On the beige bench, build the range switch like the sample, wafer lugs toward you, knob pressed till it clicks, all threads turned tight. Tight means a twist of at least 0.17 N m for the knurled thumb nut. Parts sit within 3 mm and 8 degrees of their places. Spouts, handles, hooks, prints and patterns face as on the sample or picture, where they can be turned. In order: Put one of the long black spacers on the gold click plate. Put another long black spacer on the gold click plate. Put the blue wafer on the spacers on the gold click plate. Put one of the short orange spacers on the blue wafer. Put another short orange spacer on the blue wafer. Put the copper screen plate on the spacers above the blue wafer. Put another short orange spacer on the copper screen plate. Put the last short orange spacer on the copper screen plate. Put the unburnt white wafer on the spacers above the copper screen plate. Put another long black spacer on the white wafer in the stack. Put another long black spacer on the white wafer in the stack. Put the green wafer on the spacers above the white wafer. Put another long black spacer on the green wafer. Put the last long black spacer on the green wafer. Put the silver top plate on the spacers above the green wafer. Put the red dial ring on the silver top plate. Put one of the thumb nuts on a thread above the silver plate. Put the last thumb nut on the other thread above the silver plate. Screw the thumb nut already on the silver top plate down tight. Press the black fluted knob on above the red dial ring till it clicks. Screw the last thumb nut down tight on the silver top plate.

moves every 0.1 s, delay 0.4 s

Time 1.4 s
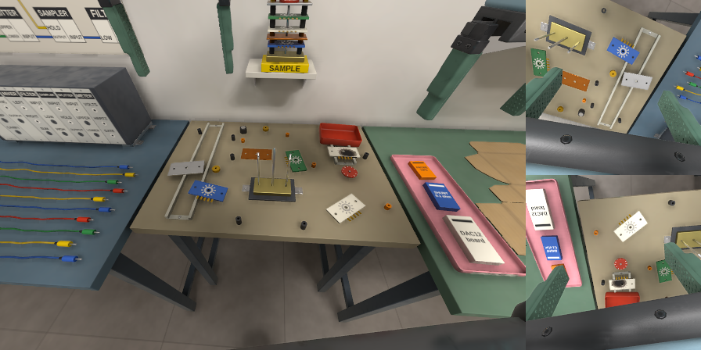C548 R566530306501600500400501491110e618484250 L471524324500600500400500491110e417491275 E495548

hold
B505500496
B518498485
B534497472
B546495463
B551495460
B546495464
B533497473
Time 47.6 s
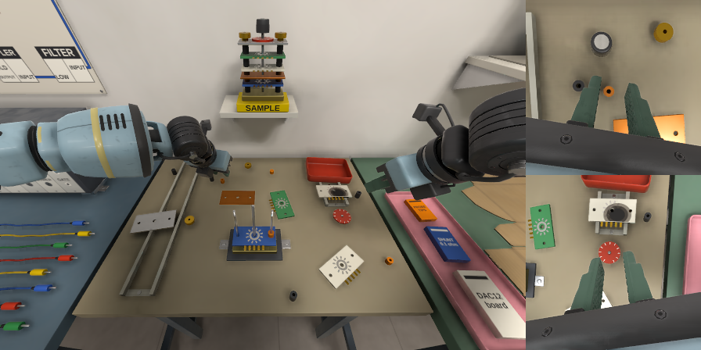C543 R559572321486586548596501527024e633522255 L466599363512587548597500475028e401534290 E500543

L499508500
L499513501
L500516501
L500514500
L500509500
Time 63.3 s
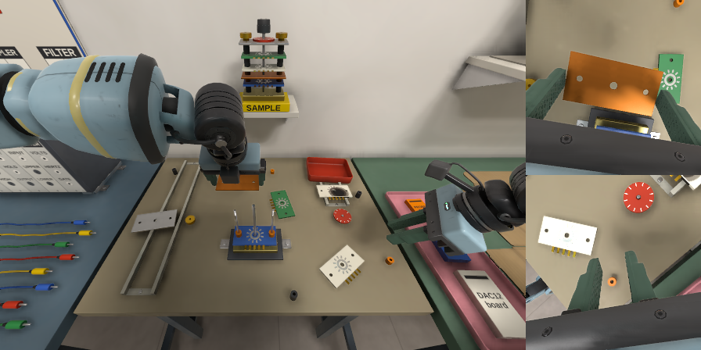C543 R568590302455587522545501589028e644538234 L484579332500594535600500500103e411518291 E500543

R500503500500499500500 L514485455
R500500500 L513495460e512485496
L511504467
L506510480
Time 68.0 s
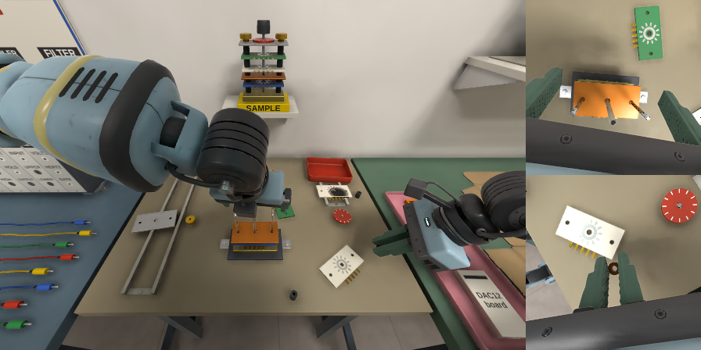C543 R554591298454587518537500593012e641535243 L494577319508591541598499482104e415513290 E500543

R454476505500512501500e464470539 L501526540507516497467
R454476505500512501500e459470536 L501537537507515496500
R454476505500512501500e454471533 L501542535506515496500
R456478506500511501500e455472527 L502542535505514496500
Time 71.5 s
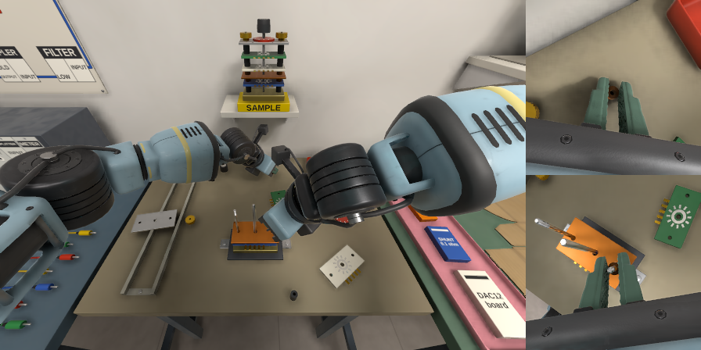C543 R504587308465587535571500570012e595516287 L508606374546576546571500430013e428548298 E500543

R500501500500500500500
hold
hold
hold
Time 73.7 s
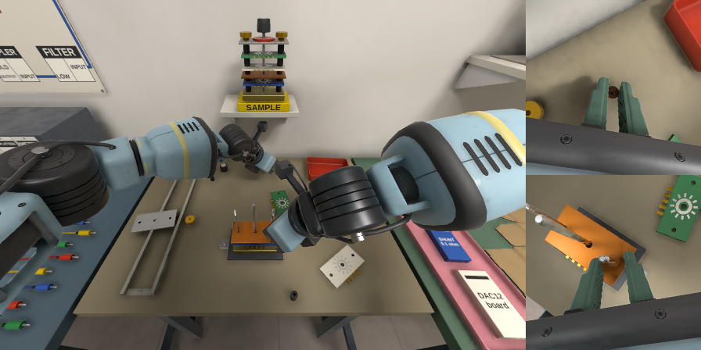C543 R508589305465587535571501570038e601516284 L505603372545576546571500430013e421544297 E500543

R552518490488507490500e526507481 L487465461499488501500
R545519491489506491500e520508485 L493460462499485501500
R532519493492505494500e512508491 L495459463500484500500
R516517497496503497500 L496459462500483500500
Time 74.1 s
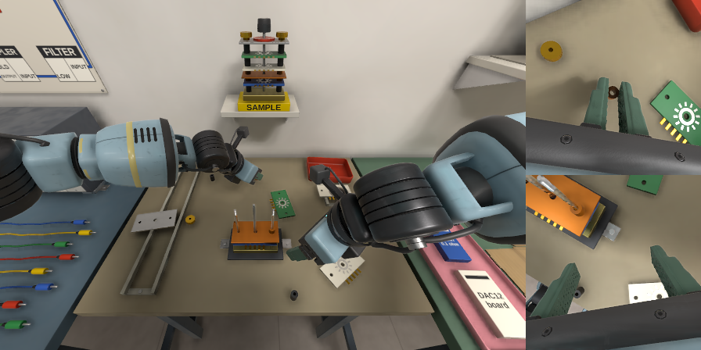C543 R527591298477594527577500564096e614516275 L492598356543576548575500434013e403536291 E500543

R505512499 L495464460499482500500
R501505500500500499500 L495469457499481500500e510473497
R500501500 L495475456500481501500e514472498
L495480455500480501500e519474500
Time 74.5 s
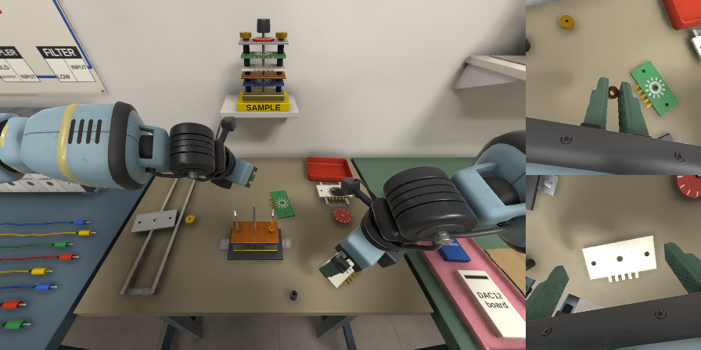C543 R544599295489598514582501558110e620520271 L489581339532576557587500451013e399525288 E500543

L495487455499481500500e523478501
L495494458499482500500
L496502468500486501500
L499510483500492501500
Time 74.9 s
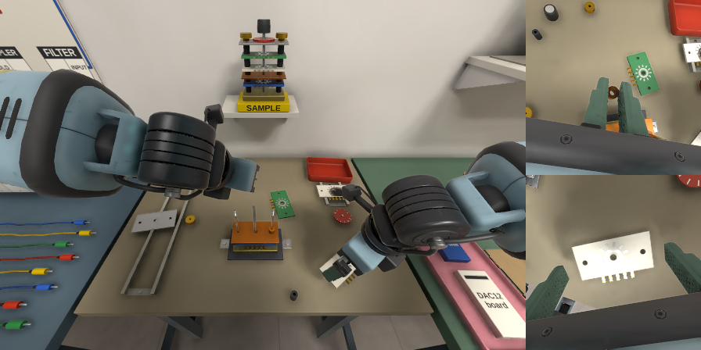C543 R544601294490598514582500558110e620520271 L487569321515576563597500477013e404514286 E500543

L500511494
hold
hold
hold
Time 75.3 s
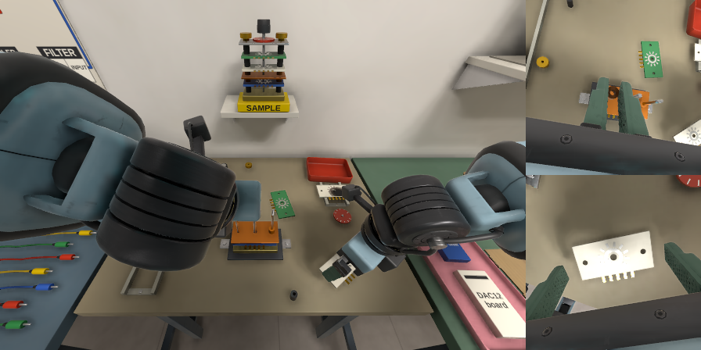C543 R544601295490598514582500558110e620520272 L485567307502576565600500498013e411510288 E500543

hold
hold
R500504500 L500501504
R499508499500501500500 L500502508
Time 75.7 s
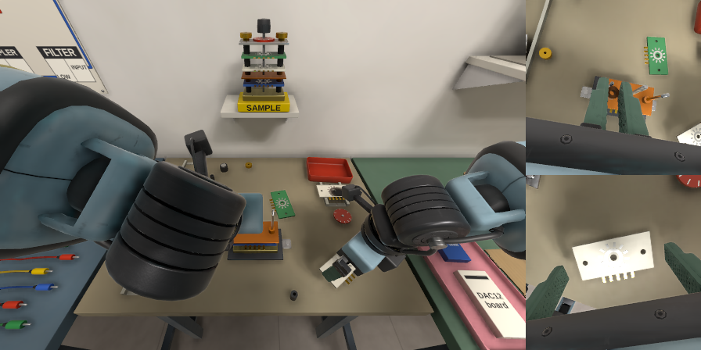C543 R544601295490598514582500558110e620520272 L485570305500576565600500501013e413511289 E500543

R499512499 L500502510
R499514499500501500500 L500502509
R500513499 L500504505
R500509500500500501460 L500508501
R500504500500500501460 L500512500e502503502
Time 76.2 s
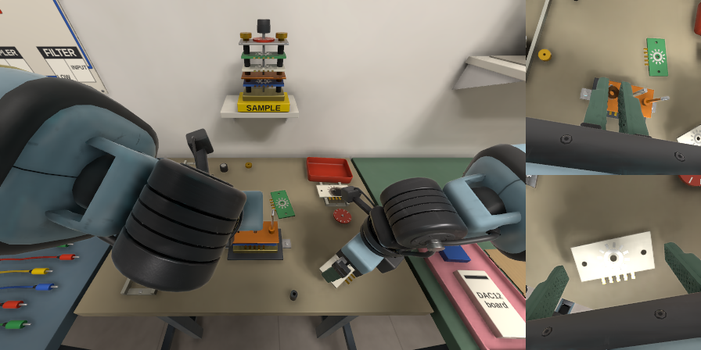C543 R544604294490598514582500557110e619522273 L485570307500576565600500501013e412512289 E500543

R500501500500500500460 L500517500
R500501500500500499490 L500528501
R500501501500500500490 L501535500
R500501501500500500490 L501534500
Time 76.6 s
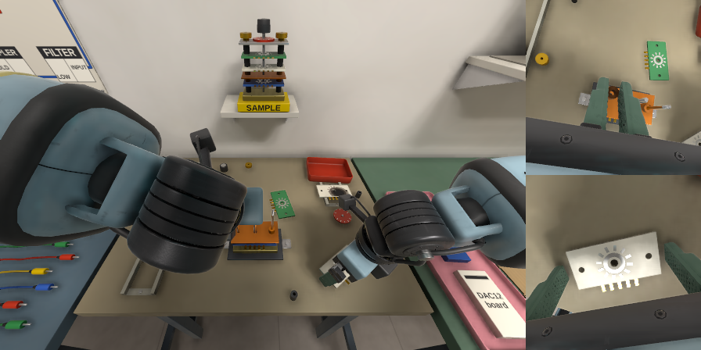C543 R544608294489598514583501556098e619524274 L485572309500576565600500501013e412513290 E500543

L500528500e504517506
L500519500e505508503
L500512500e503504502
L500505500e501504501
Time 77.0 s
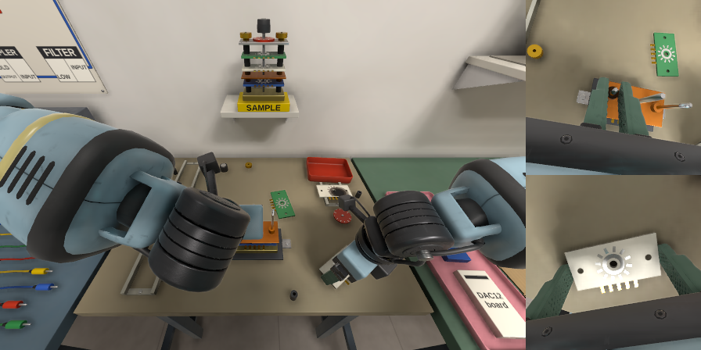C543 R544608294489598514583501556097e619524274 L485583309500576564600500501013e414519292 E500543

Le501502500
hold
hold
L500502500500500500511
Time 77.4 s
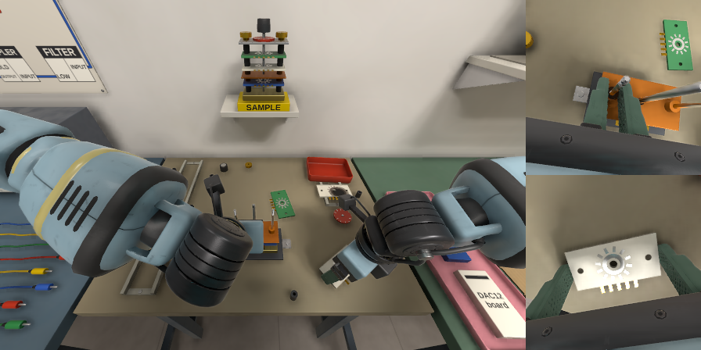C543 R544608294489598514583501556097e619524274 L485592309500576565600500500013e416524294 E500543

hold
L500500500
hold
R500499500e497495501 L500499499
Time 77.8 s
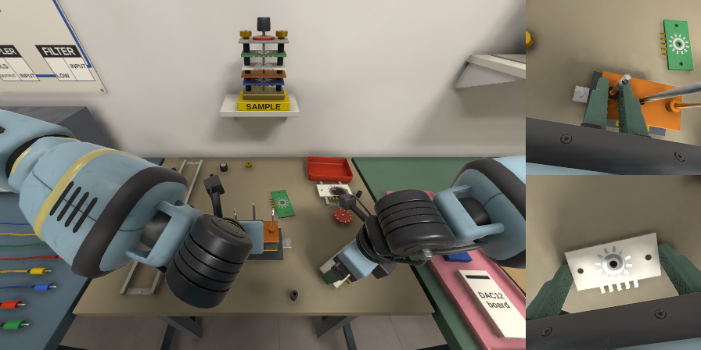C543 R544607294489598514583501556097e619524273 L485591309500576565600500501013e416524294 E500543

R500494500 L500497495
R498486500500501500500 L498493490499501500504
R490476499500504500500 L490487487498503500500
R478467498500508500500 L479483490497505500500
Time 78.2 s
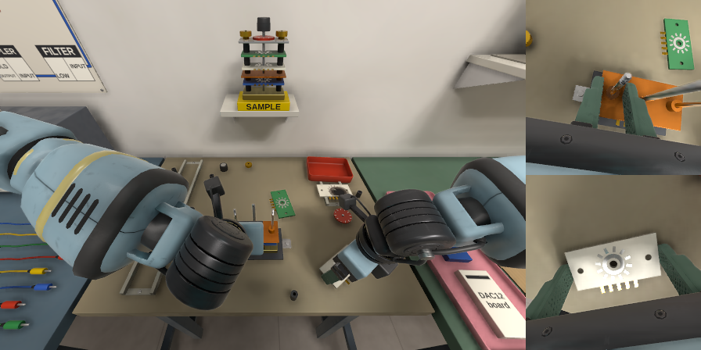C543 R544607294489598514583501556097e619523274 L485592309500576565600500501024e416524294 E500543

R465465497500512499500e468474517 L469490508495507500500
R458466496500514500500e458469518 L463499528494508501500
R455467496500515500500 L466506541494508501500
R455467495500516500500 L472508545495507501500e466508480
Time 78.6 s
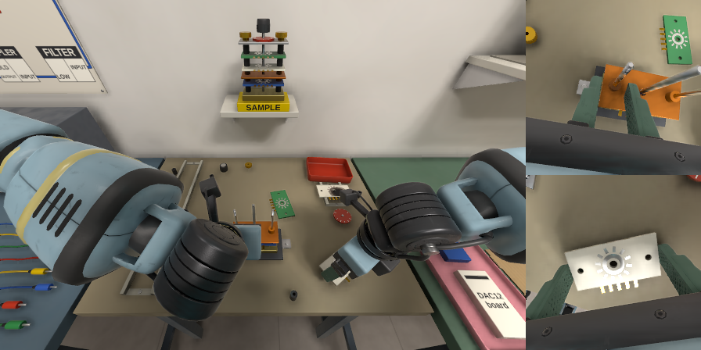C543 R541601294490598515585501553097e615518275 L482588305502577564600500498028e409521291 E500543

R456467495500516500500e455482513 L478510548497506501500e479508487
R456467496500516501500e457490512 L481511549497505500500e490508493
R455468497500516501500e456489509 L482513550497504500500e495509498
R456469500501515500500e457493508 L482512550497504501500e500508503
